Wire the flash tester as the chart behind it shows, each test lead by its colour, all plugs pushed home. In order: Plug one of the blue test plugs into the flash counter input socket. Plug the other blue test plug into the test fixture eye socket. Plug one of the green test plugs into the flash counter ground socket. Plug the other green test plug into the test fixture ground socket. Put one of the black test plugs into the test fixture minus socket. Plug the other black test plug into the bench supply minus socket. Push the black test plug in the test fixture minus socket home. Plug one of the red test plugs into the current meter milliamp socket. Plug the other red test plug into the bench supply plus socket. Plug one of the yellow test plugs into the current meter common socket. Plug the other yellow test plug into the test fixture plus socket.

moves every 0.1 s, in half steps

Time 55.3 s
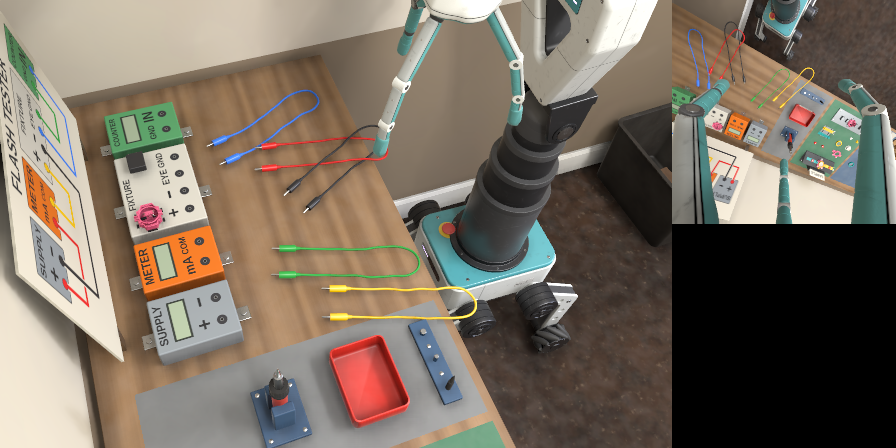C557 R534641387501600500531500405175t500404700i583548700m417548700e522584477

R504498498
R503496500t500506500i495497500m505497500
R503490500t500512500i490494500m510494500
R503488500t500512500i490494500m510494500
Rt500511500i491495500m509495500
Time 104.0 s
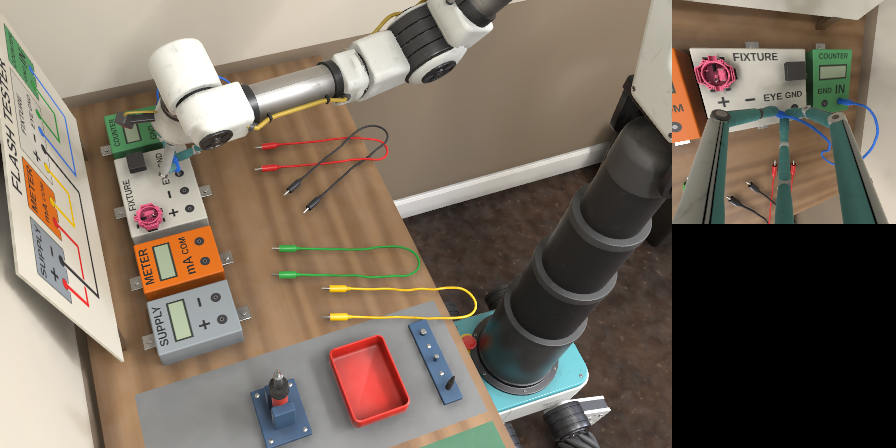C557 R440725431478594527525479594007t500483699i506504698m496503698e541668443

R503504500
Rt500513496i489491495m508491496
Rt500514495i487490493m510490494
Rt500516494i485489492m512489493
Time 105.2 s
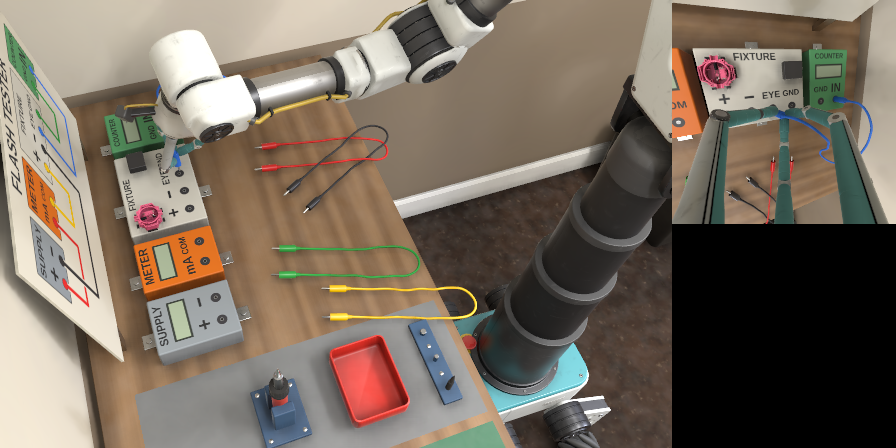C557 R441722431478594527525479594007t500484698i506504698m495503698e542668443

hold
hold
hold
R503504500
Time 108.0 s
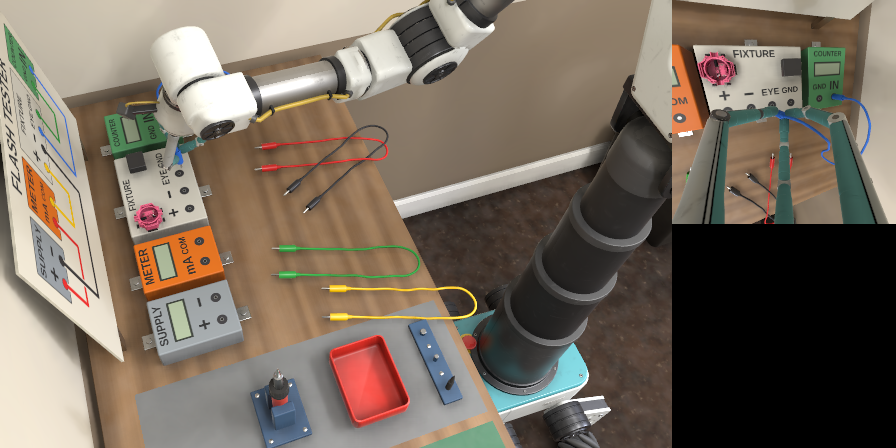C557 R442721431479594527525478594007t500484698i506504698m495503698e542668443

R496506495504500501500e492494501
R494514491509500502500e490492497
R494518491
R499516494
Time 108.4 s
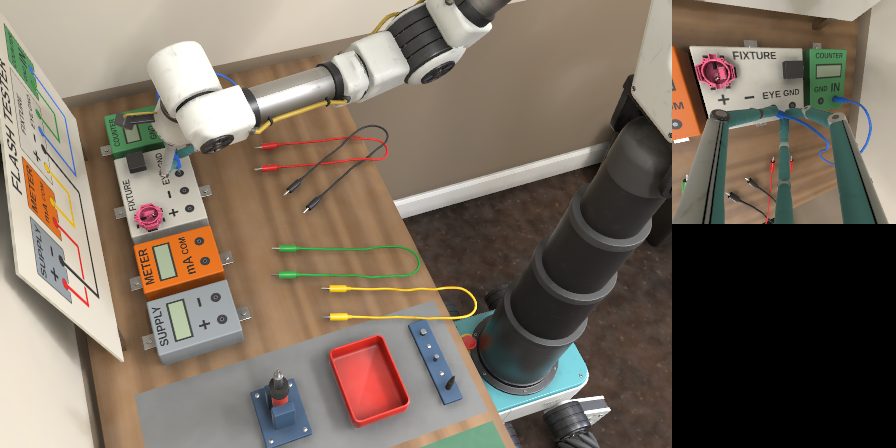C557 R441724431478593531525475593007t500484698i506504698m495503698e541667442

R501510498
R503508500
R503506500
R503506500
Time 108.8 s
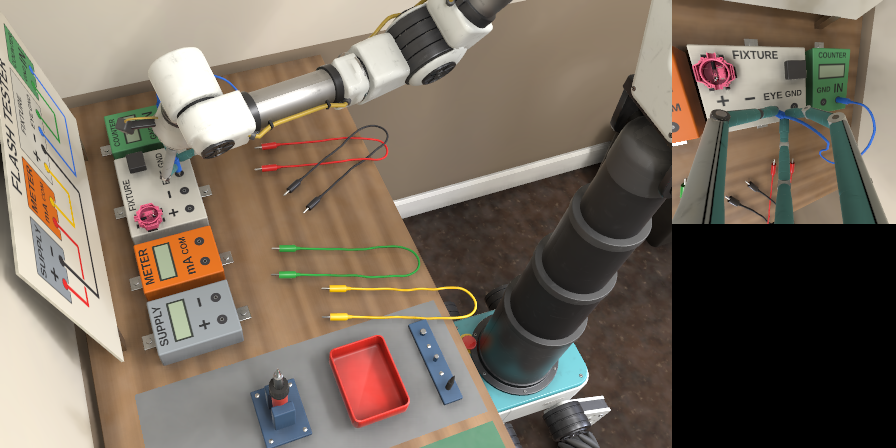C557 R441725431478593531525475593007t500484698i506504698m495503698e541667442

R503504500
R503504500
Rt500513496i489490495m508491496
Rt500514495i487489493m510490494
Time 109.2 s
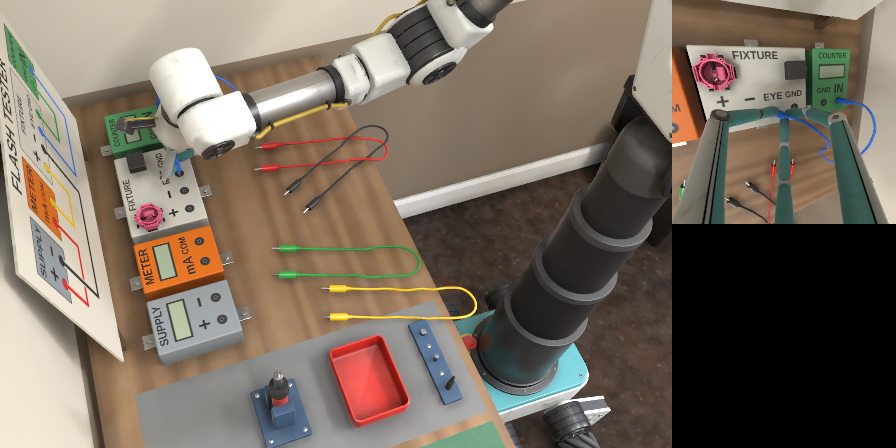C557 R441726431478593531525475593007t500484698i507504698m496503697e541667442

R504504498t500516495i485488492m512489494
hold
hold
R504492501t501515495
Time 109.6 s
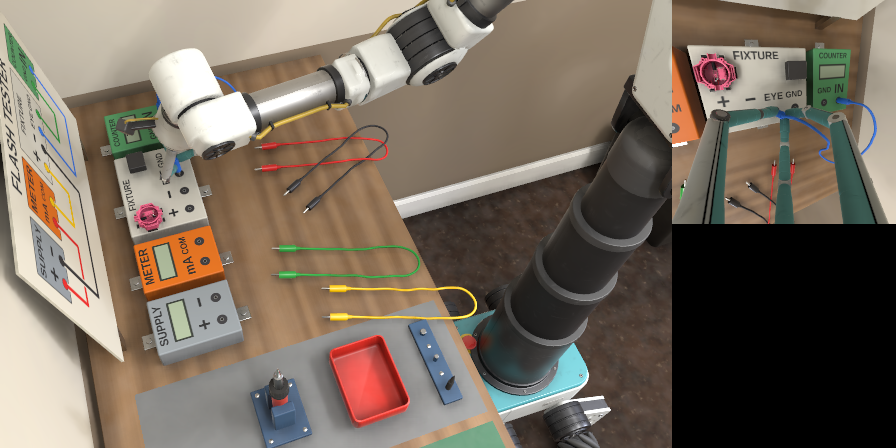C557 R441726430478593531525475593006t500484698i506504698m496503697e541667442

R506482502
R506472502
R507468500t501511497i491492496m505493498
R506476499
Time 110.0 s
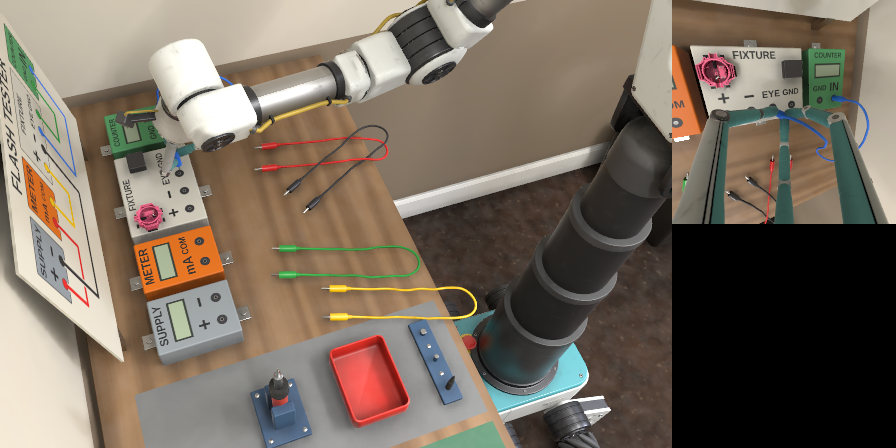C557 R442722431478593531525475593007t500484698i506503698m496503698e541668442

hold
Rm506493497
hold
hold
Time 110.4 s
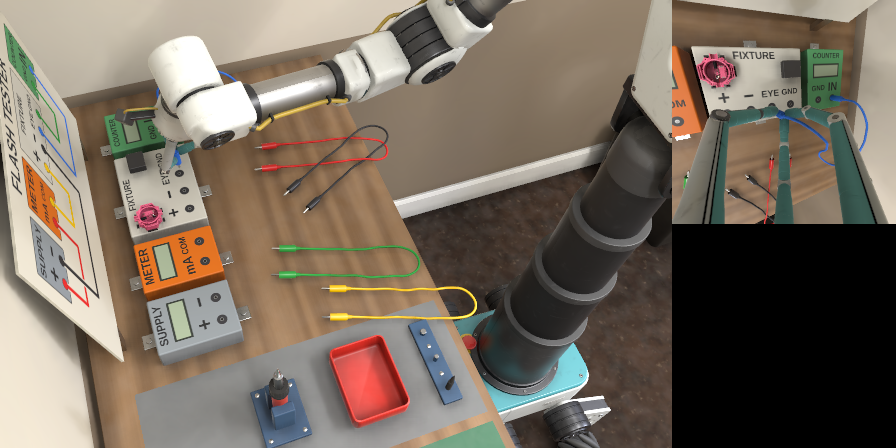C557 R442721431478593531525475593007t500483698i506503698m495503698e541667442

hold
hold
hold
R499504504490500500500
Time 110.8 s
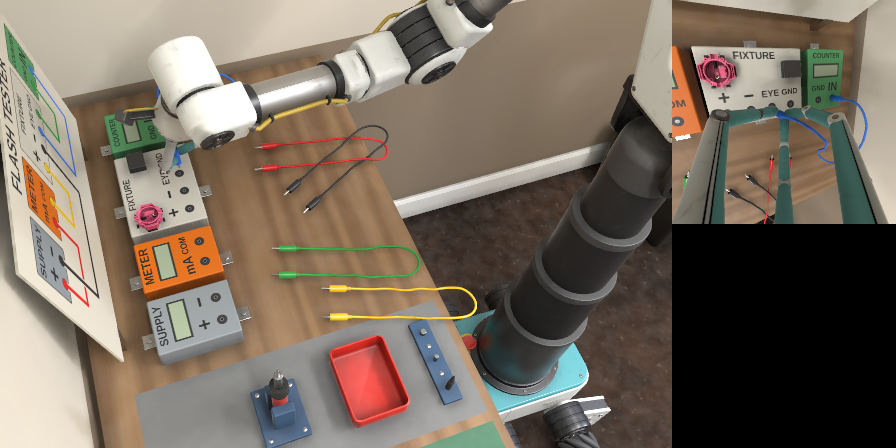C557 R441721431478593531525475594007t500483698i506503698m495503698e541667442

R497510508481500498500
R497514510482500497500
R499512504
R503510500
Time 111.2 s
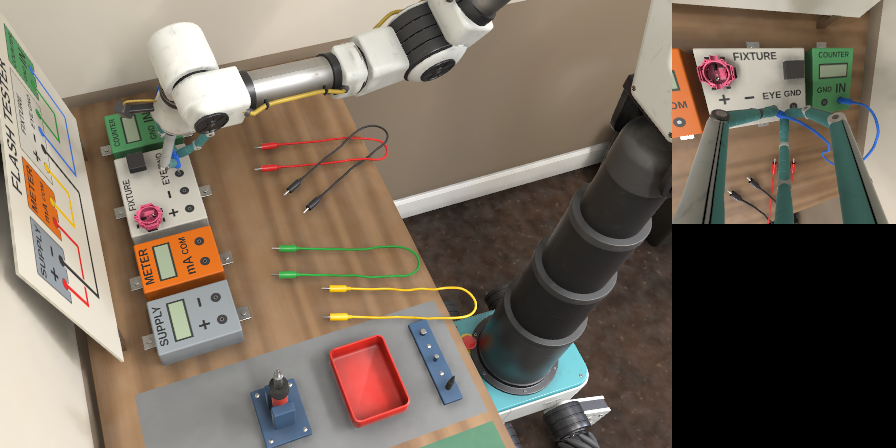C557 R441724432480595522525483595007t500484698i506503698m495503698e541668444

R504506498
R504504498
R501504498
R501504498
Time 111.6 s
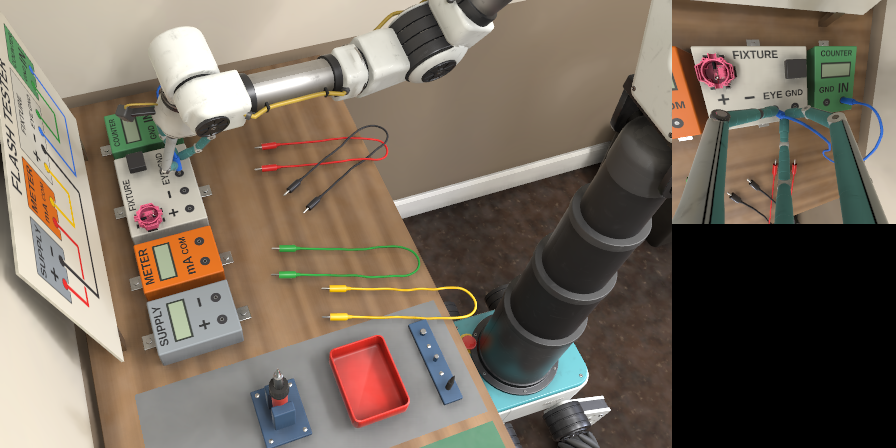C557 R441726432480595522525483595007t500484698i506503698m496503698e542668444

R501502498
hold
Rt501513496i489491495m508491496
Rt501514495i487489493m510490494
Rt501516494i486488492m512488493
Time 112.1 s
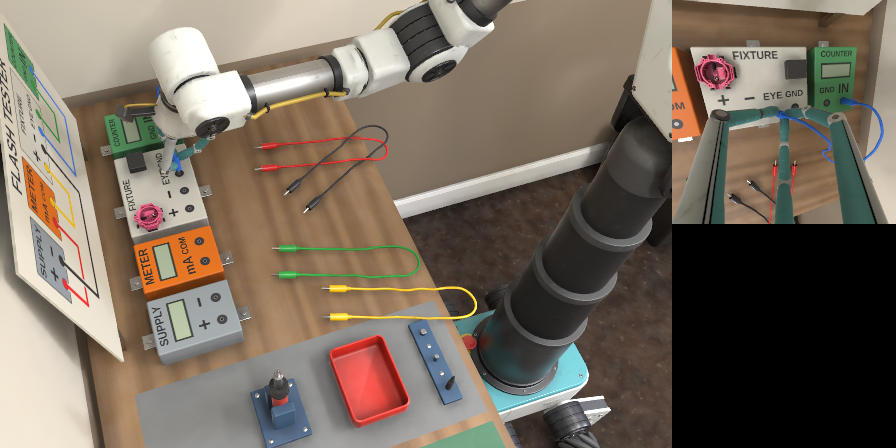C557 R441726432479595522525483595006t500484698i506503698m496503697e542668443

Rm511489494
R503502500t501519493i482487490m515487492
R503508500t501525490i475483485m522483487
R503514500t501526490i473482485m523482487
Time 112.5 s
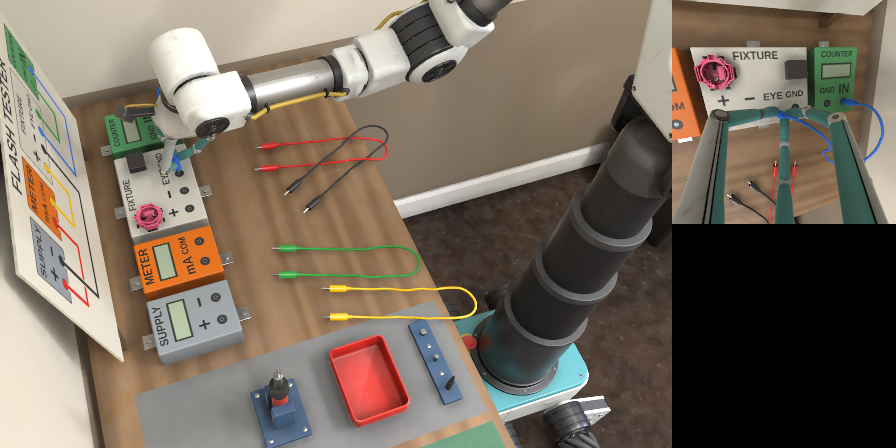C557 R441726432479595522525483595005t500484698i506503697m497503697e542668443

R506518499m523481486
R506516499t501523492i477483487m520483489
R508518499t501525491i473481485m523481487
R506516499t501525490
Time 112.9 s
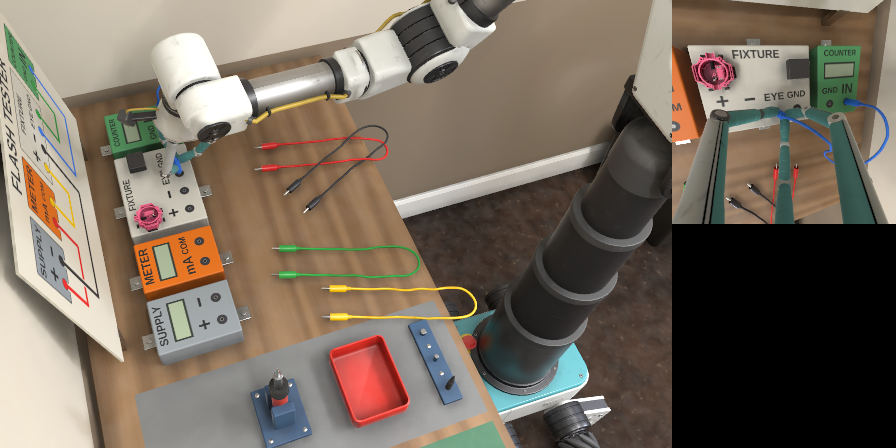C557 R441728432479595522525484595005t500485698i506503697m497503697e542668443

R507520500i473482485m522481487
R507520500
R507520500
hold
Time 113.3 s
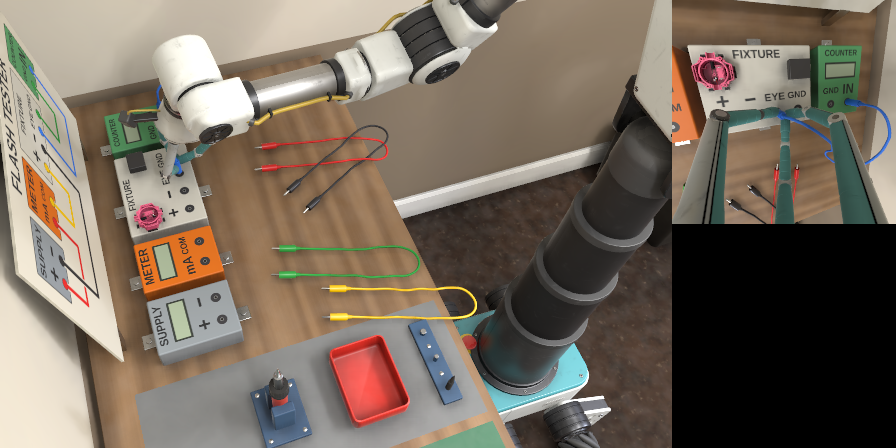C557 R441729431478595522525484595005t500486697i506503697m498504696e542668443

Rt500524491i472484485m525483485
hold
hold
hold
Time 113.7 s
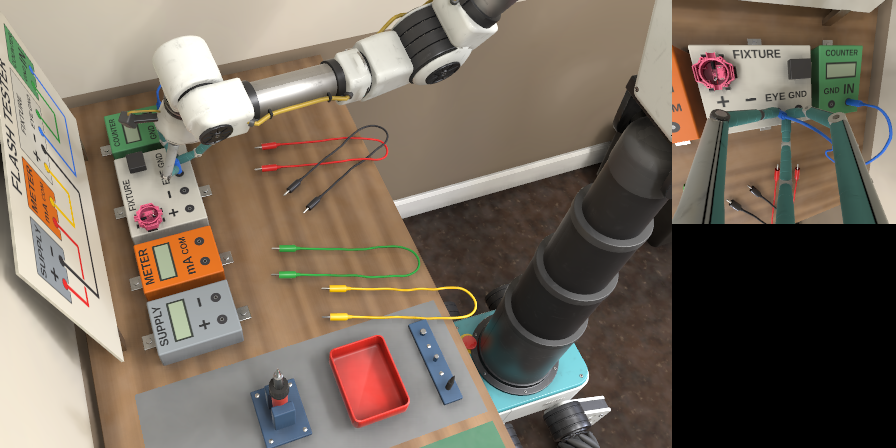C557 R441729431478595522525484595005t500486697i507504697m499505696e542668443

hold
R504506501
R503498500t500515495i480489491m515487492e494496505
R503498500t500505499i493496498m505495498
